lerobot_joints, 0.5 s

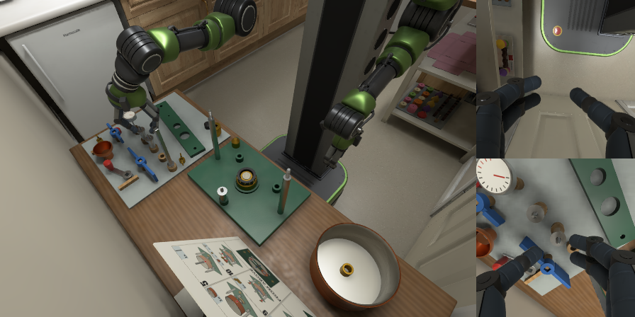R joints -10 11 95 -28 -77 -135, 579 -184 910, 0 0 -100, -81 58 0, 32, tips 0 -25 145, 12 24 147, -12 24 146. L joints 0 -33 103 0 -110 0, 151 221 728, 0 0 -100, -100 0 0, 34, tips 0 26 146, 12 -25 147, -12 -25 147. Torso joints 695. Base. Camera 725 387 1429, -39 -46 -80, -72 70 -4
{"right_j1.pos": -10.0, "right_j2.pos": 10.9, "right_j3.pos": 95.0, "right_j4.pos": -28.0, "right_j5.pos": -77.0, "right_j6.pos": -135.0, "right_grip.pos": 26, "right_thumb_x.pos": 0.0, "right_thumb_y.pos": -25.1, "right_thumb_z.pos": 145.2, "right_index_x.pos": 11.5, "right_index_y.pos": 24.4, "right_index_z.pos": 146.5, "right_middle_x.pos": -11.5, "right_middle_y.pos": 24.3, "right_middle_z.pos": 146.4, "left_j1.pos": 0.3, "left_j2.pos": -32.5, "left_j3.pos": 103.2, "left_j4.pos": 0.1, "left_j5.pos": -110.5, "left_j6.pos": -0.2, "left_grip.pos": 27, "left_thumb_x.pos": 0.0, "left_thumb_y.pos": 25.8, "left_thumb_z.pos": 145.5, "left_index_x.pos": 11.5, "left_index_y.pos": -25.1, "left_index_z.pos": 146.5, "left_middle_x.pos": -11.5, "left_middle_y.pos": -25.1, "left_middle_z.pos": 146.5, "t1.pos": 695.2, "forward.pos": 0.0, "left.pos": 0.0, "turn_left.pos": 0.0}

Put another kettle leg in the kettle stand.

{"right_j1.pos": -10.1, "right_j2.pos": 10.0, "right_j3.pos": 87.2, "right_j4.pos": -29.5, "right_j5.pos": -69.2, "right_j6.pos": -130.4, "right_grip.pos": 26, "right_thumb_x.pos": 0.0, "right_thumb_y.pos": -25.3, "right_thumb_z.pos": 145.3, "right_index_x.pos": 11.5, "right_index_y.pos": 24.5, "right_index_z.pos": 146.5, "right_middle_x.pos": -11.5, "right_middle_y.pos": 25.2, "right_middle_z.pos": 146.2, "left_j1.pos": 0.3, "left_j2.pos": -32.5, "left_j3.pos": 103.2, "left_j4.pos": 0.0, "left_j5.pos": -110.4, "left_j6.pos": -0.2, "left_grip.pos": 27, "left_thumb_x.pos": 0.0, "left_thumb_y.pos": 26.1, "left_thumb_z.pos": 145.6, "left_index_x.pos": 11.5, "left_index_y.pos": -24.9, "left_index_z.pos": 147.0, "left_middle_x.pos": -11.5, "left_middle_y.pos": -24.9, "left_middle_z.pos": 147.0, "t1.pos": 695.2, "forward.pos": 0.0, "left.pos": 0.0, "turn_left.pos": 0.0}
